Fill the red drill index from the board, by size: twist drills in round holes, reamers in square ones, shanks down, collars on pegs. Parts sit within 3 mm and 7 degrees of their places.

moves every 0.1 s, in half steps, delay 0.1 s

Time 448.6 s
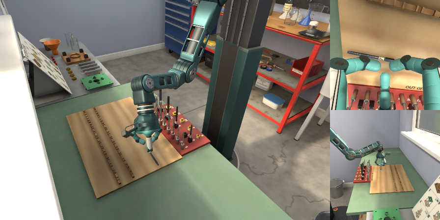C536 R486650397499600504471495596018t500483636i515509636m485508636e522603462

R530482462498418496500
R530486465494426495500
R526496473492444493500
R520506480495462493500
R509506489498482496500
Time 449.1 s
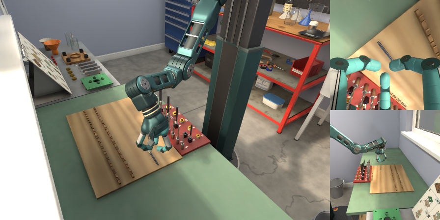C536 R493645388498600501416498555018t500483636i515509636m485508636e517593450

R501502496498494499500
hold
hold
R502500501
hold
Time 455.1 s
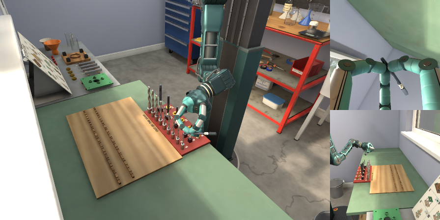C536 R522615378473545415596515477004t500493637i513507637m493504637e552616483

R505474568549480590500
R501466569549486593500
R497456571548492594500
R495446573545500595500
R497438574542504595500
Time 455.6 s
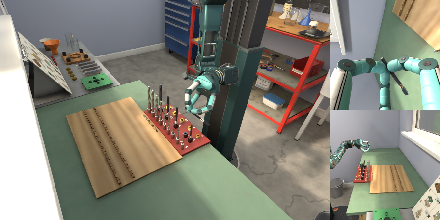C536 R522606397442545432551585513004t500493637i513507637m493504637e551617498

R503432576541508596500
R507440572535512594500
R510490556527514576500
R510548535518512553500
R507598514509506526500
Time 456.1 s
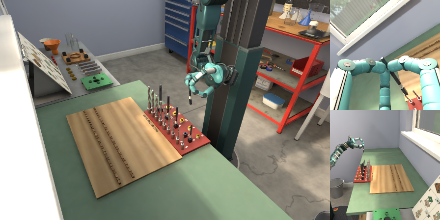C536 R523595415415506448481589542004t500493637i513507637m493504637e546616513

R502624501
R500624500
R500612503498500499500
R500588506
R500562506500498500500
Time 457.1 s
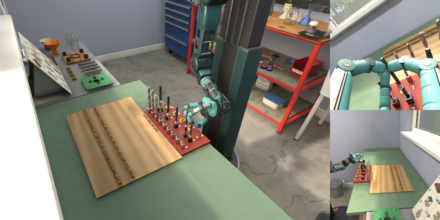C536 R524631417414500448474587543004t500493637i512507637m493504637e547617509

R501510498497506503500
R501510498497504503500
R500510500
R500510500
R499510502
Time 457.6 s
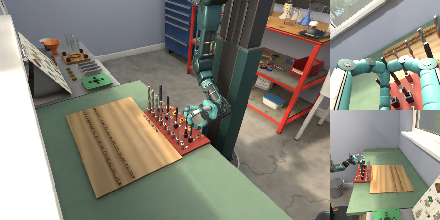C536 R524633417413498450473587542004t500493637i512507637m493504637e548617506

hold
R500502500
hold
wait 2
R500508500
R500516500
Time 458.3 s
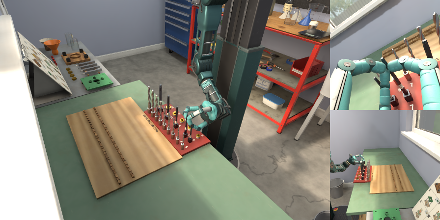C536 R524634417413498451474587542004t500493637i513507637m493504637e548617506

R500518500
R500514500
R500510500
R500508500
hold
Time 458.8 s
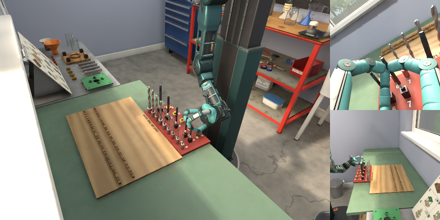C536 R524638417413498451474587542004t500493637i513507637m493504637e549617503

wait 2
Rt500502498i495497497m504498497
Rt500498498i498499498m499500498
Rt500492500i501501499m494503499
Rt500491501i502501500m492504500
Rt500493500i502501500m492504500
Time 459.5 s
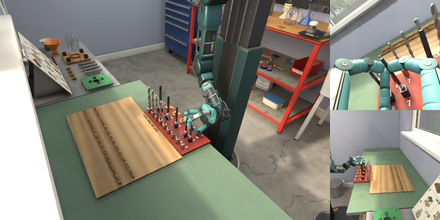C536 R524639417413498451474587542009t500488636i513507636m490506636e549617503

Rt500497500m496503501
hold
hold
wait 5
R514476512
R529448522
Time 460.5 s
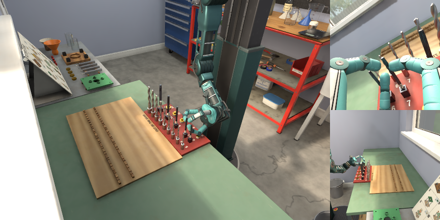C536 R524638417413498451474587542018t500483637i514508636m485509637e549617503

R533416526500502500500
R527392524501502498500
R514388517500500500500
R502406510
R498464506
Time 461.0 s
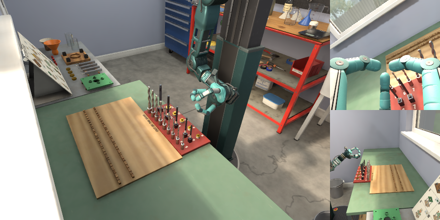C536 R530614423413499451475587543018t500483637i514508636m485509637e543616513

R499520504497500503500
R500532503
hold
hold
hold
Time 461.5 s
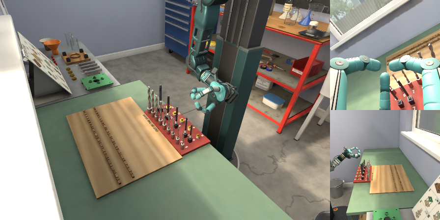C536 R530615424413497451474587542018t500483637i514508636m485509637e542616514

Rt500494500i505503500m496502500
Rt500489500i510506500m491505500
Rt500484501i514508502m487508501
Rt500485507i516509510m484509509
Rt500482516i513507514m485509515
Rt500482514i516509513m487507512
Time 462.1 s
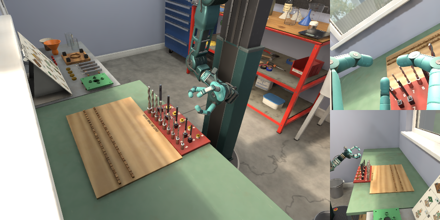C536 R530615424413497451474587542053t500465641i530517642m470517642e542616514

Rt500481508i516509507m484509507
Rt500484502i517510503m484510503
Rt500484499i517510500m482510501
Rt500482499i516510500m483510500
Rt500482500i516509500m484510500
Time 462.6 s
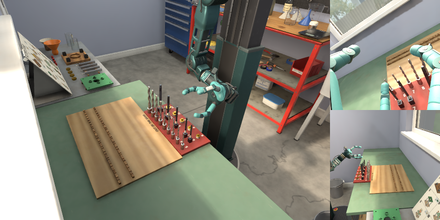C536 R530615424413497451474587542109t500438653i554531652m446531653e542616514

Rt500481500i516509500m484509500
Rt500488500
R498482496501500498500m494503500
R498454493501504496500t500497500m498501500
R485426490504512490500
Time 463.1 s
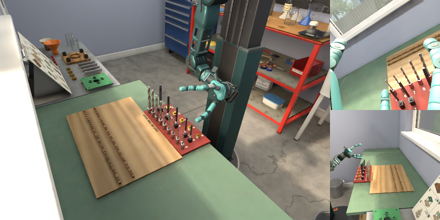C536 R530612423413498451474587543148t500417653i573542652m427542653e542616514

R464404487504520480500t500499500
R431426485507530461500t500501500
R398478483510542443500t500501500
R387530481511550433500
R391570480510550427500
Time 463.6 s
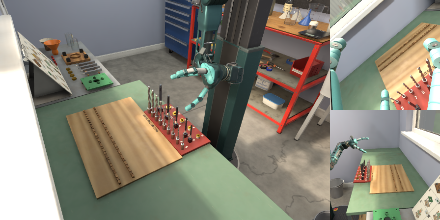C536 R512599420408532477517585550148t500416653i573542652m427542653e549617504

R398590478509544423500
R398598480507542419500
R397596488499542415500
R392596494492542408500
R395582505486540409500
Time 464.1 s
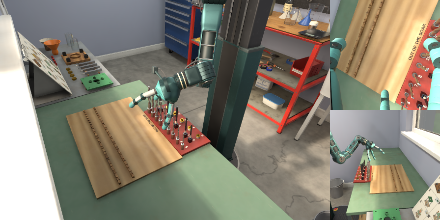C536 R486624416452587510584543532148t500416653i573542652m427542653e546614475

R405562518483538416500
R425544525482534432500
R449532525484524452500
R473522516489514472500
R492510506495506490500
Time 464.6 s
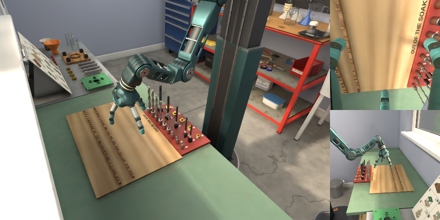C536 R468638420514599502599486504148t500416653i573542652m427542653e520604464

R500502500
hold
hold
R500516500
R498542499
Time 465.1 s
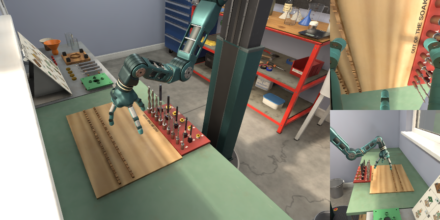C536 R468639420516599500599484502148t500416653i573542652m427542653e518603465

R501554498
R501550498
R500538500
R500530500
R500522500
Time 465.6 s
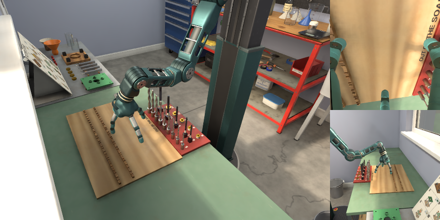C536 R468651420516599500599484502148t500416653i573542652m427542653e520605467

R500516500
R500508500
hold
hold
R498500499
R494500498
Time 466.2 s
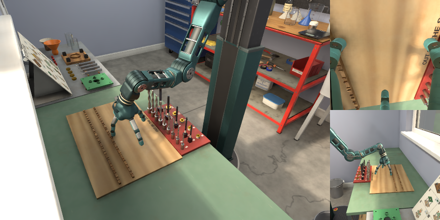C536 R468654420516599500599484502148t500416653i573542652m427542653e521605467

R494500498
R495500496
R494498495
R491498495
R487498491t500497499
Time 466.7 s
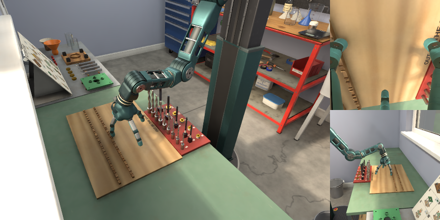C536 R466654419516599501599484502148t500418653i573542652m427542653e520604466

R481500486
R472500481t500494498
R467500480t500493497
R466500478
R464498477t500493497
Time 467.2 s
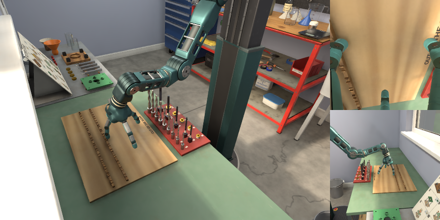C536 R461654416516599501599484502148t500418653i573542652m427542653e515601463

R464498477
R464498477t500494498
R467498477
R469498478
R473498482
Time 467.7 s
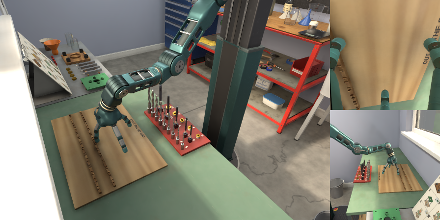C536 R452654410517599501599483502148t500415652i573542652m427542653e508592457

R478500486
R484500491t500497499
R491500495
R500498500t500497499
R507494504
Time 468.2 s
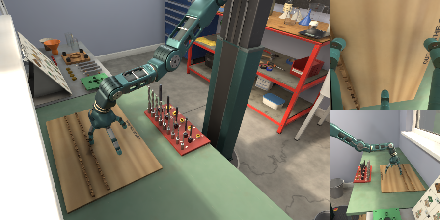C536 R448654407516599500599484502148t500415652i573542652m427542653e503585453

R507480504t500498499
R503464503t500501500
R502448501t500503501
R502442501t500503501
R502460501
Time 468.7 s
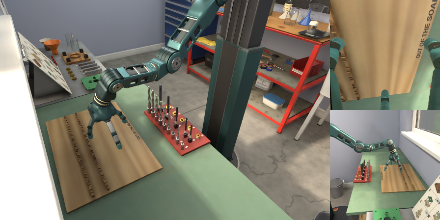C536 R449645408516599500599484502148t500414652i573542652m427542653e505588454

hold
hold
hold
R494492489490518502500
R487484481478540504500
R477474475464562508500
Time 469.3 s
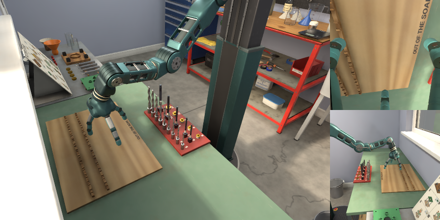C536 R449641407515599497599485498148t500415652i573542652m427542653e504588454

R468466470455574509500
R455452469448584511500
R446444477446588511500
R440438490443588514500
R435430502440586514500
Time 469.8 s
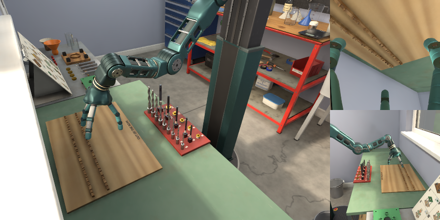C536 R438630399489588454579479442148t500415652i573542652m427542653e505591458

R435424518439586516500
R434418530436586516500
R441420547436584516500
R445416564435582518500
R455418580433582519500
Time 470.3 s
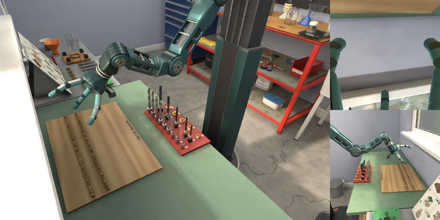C536 R420609404435551444525445421148t500415652i573542652m427542653e508595462

R466420592433580519500
R479428601432578521500
R490434610432578521500
R504442615434576522500
R519450619432576523500
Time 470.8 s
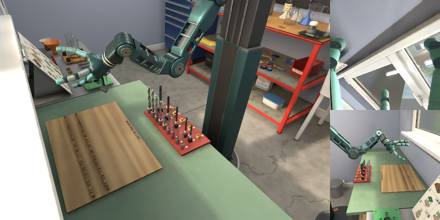C536 R411587430402513486493407463148t500415652i573542652m427542653e510599466

R533462618431574525500
R543472619428574525500
R557484615427574527500
R566494610427574527500
R574506598427572527500
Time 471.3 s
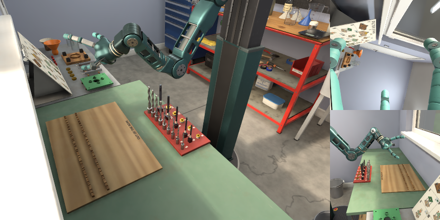C536 R420578463413504549512405528148t500415652i573542652m427542653e512602470

R577514588427572529500
R583526575426570531500
R585532560426570531500
R584536544424570532500
R580540532424570532500
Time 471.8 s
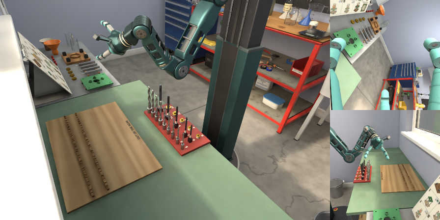C536 R443583487453534582562447557148t500415652i573542652m427542653e515605474

R573542516424568532500
R567540505424566532500
R553536493430560532500
R542528488437554530500
R530520486451542523500
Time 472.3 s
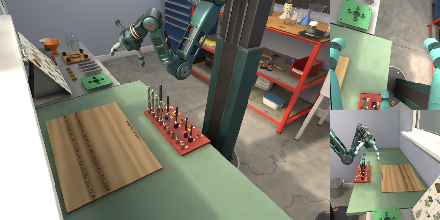C536 R462595490482577561597503524148t500415652i573542652m427542653e518608477

R519512487466530515500
R509506492481516507500
R501502498493506502500
hold
hold
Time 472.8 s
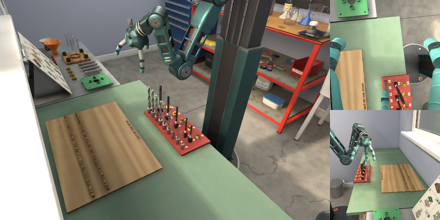C536 R467598487484589542598519498148t500415652i573542652m427542653e519609479

B499500500
B491500500
B476500500
B460500500
B450500500
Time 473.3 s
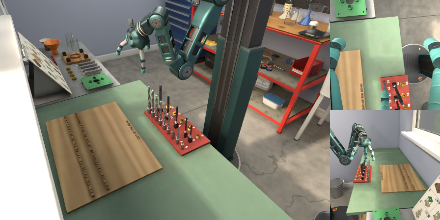C536 R469599488484589542598518498148t500415652i573542652m427542653e523608481

B448500500
R504498501 B453500500
B465500500
B481500500
hold
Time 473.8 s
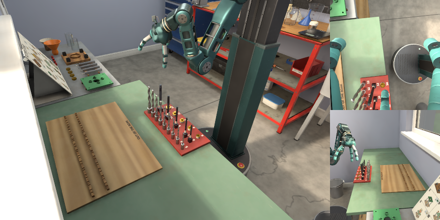C536 R493598501483589542598519498148t500415652i573542652m427542653e545608492

hold
hold
hold
hold
R504492517517488493500
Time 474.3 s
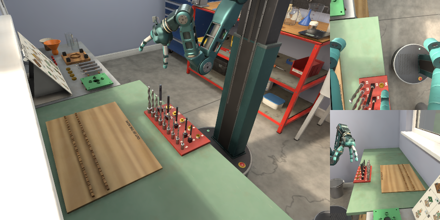C536 R493598501484589542598519498148t500415652i573542652m427542653e546608492

R501486530536474483500
R496476541553460475500
R492466549567448468500
R485454548575442465500
R477446541578440465500
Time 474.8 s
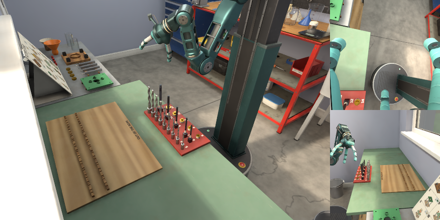C536 R493593510482572567596497528148t500415652i573542652m427542653e546609493

R468442528580438463500
R459444514581436462500
R452446498581436462500
R449450485582436463500
R450458470581436464500
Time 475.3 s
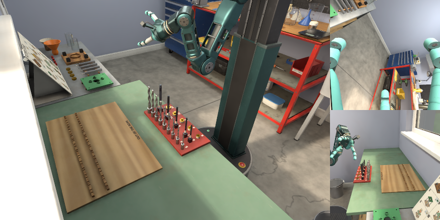C536 R483577516453524585559437551148t500415652i573542652m427542653e548610494

R452466458580436463500
R454478447580436463500
R459488438580434463500
R465502430580434463500
R475514425580434463500
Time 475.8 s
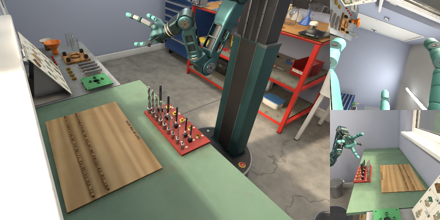C536 R469568503413494549511401508148t500415652i573542652m427542653e550611495

R485530423580434463500
R496540425580434463500
R506552431578434462500
R518560439578432462500
R530568450577432463500
